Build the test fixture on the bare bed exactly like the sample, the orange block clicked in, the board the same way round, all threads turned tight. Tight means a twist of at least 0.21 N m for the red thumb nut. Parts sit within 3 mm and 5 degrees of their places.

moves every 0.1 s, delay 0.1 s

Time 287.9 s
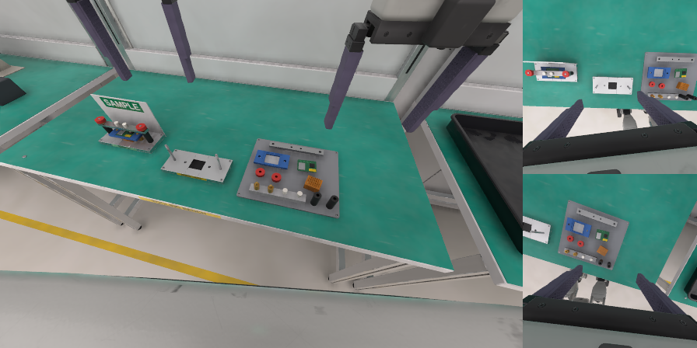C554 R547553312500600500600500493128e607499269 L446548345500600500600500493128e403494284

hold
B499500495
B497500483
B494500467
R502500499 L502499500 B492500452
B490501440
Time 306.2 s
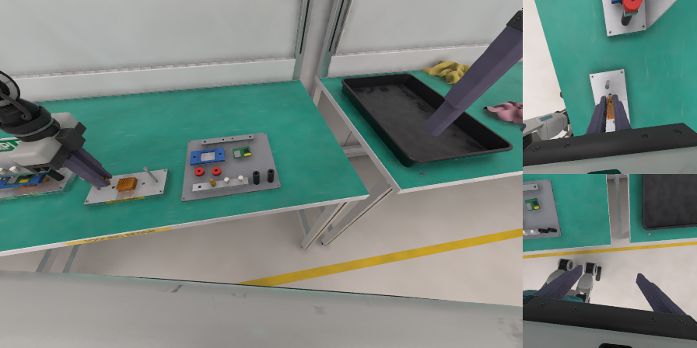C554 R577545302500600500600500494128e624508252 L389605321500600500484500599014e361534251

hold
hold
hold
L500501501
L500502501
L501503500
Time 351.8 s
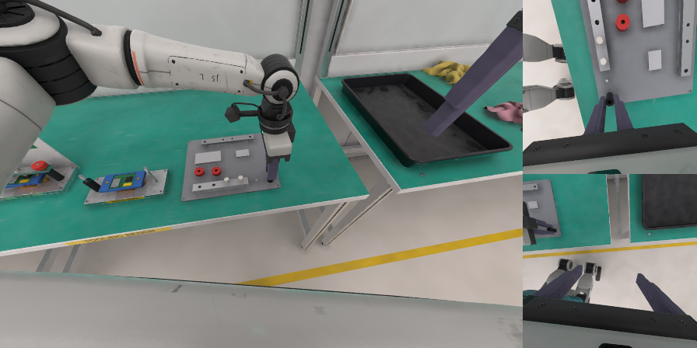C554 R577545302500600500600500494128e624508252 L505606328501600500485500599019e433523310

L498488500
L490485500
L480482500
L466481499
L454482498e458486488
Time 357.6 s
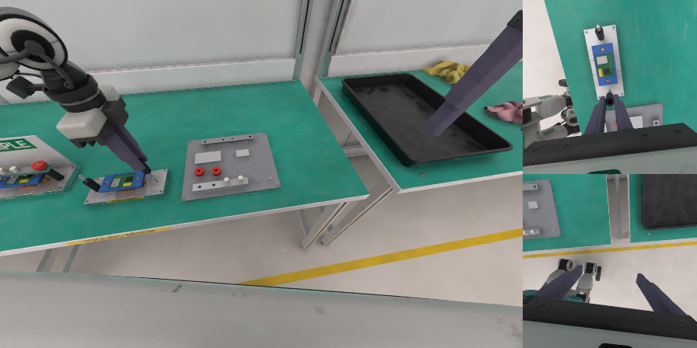C554 R577545302500600500600500494128e624508252 L419592326501600500485500599019e369526269

hold
hold
L500506500
L500513500
L500518500
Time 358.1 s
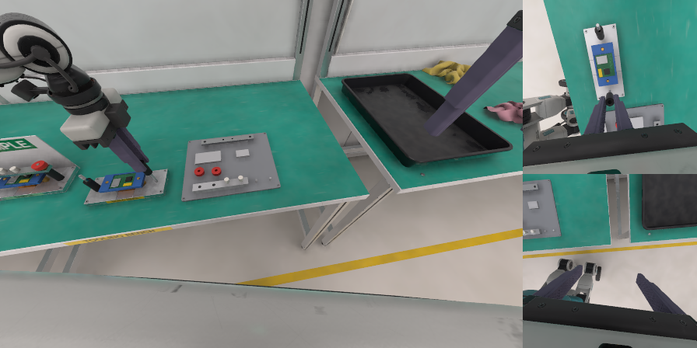C554 R577545302500600500600500494128e624508252 L419594326501600500485500599019e369526270

L500519500
L500517500e499501499
L500515500
L500511500
L500507500
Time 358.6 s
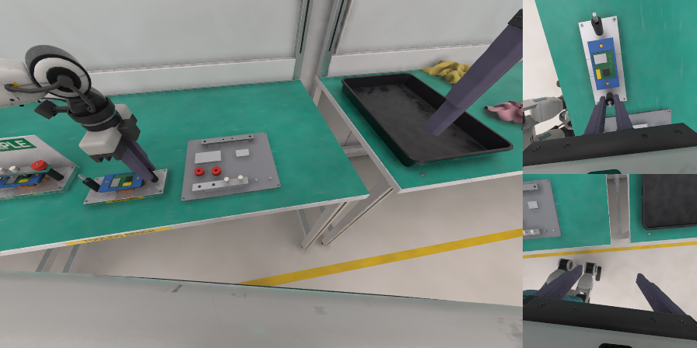C554 R577545302500600500600500493128e624508252 L419603326501600500485500599019e369528270

L500504500
hold
L500500500
hold
L500500500500500500510
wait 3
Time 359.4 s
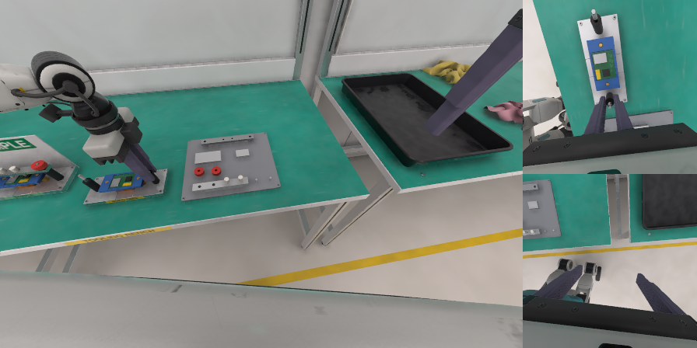C554 R577545302500600500600500494128e624508252 L419604326500600500485500599025e369528270

L500499500
L500491500
L502481501500500500505
L507469506
L513462512
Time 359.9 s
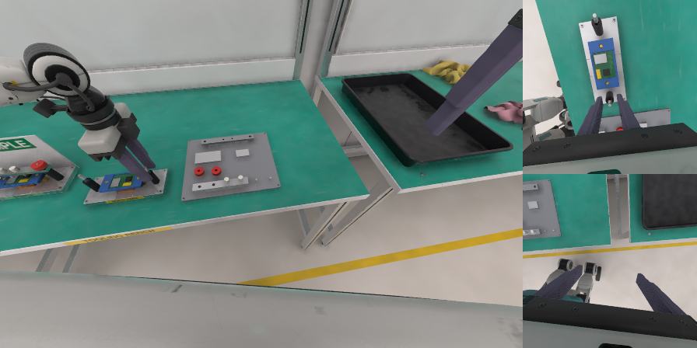C554 R577545302500600500600500494128e624508252 L419600326501600500485500599034e369527270

L523466521
L532476529500499500500
L538490534e534484538
L539500536
L539508536
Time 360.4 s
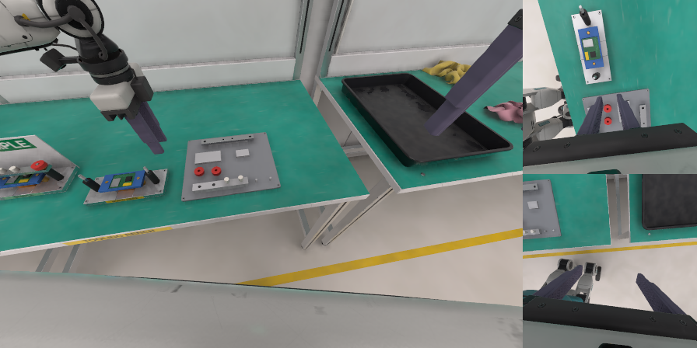C554 R577545302500600500600500494128e624507252 L433586338500600500484500599034e381519285

L539514536
L538519535
L536522534
L535524533
L533526531
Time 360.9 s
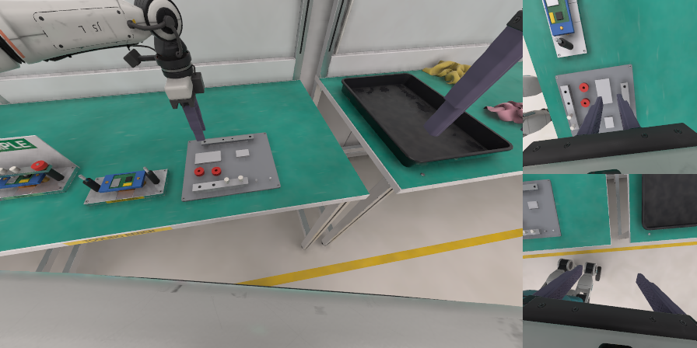C554 R577545302500600500600500494128e624508252 L454593357500600499484501599034e403521302

L527527526
L520525521
L512520513
L505515506
L501508502
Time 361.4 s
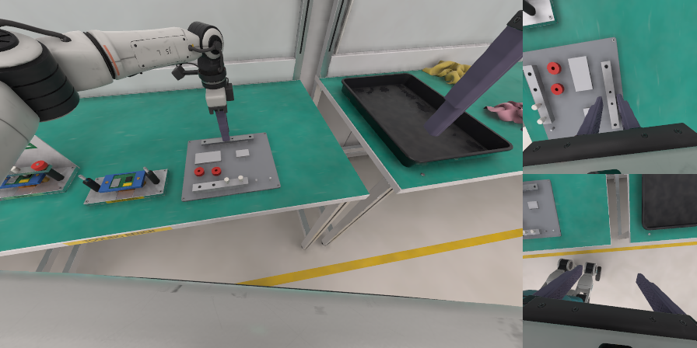C554 R577545302500600500600500494128e624508252 L468606369500600499484501599034e422530310

hold
hold
hold
L499505500
L499510500
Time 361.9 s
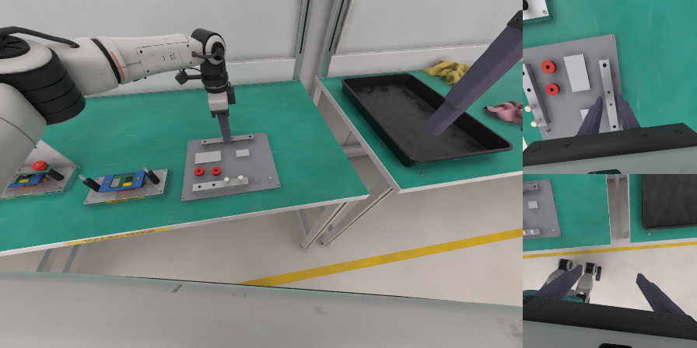C554 R577545302500600500600500494128e624508252 L468608370501600500484500599034e423531310

L500510500
L500505501500500500466
L500503500
hold
hold
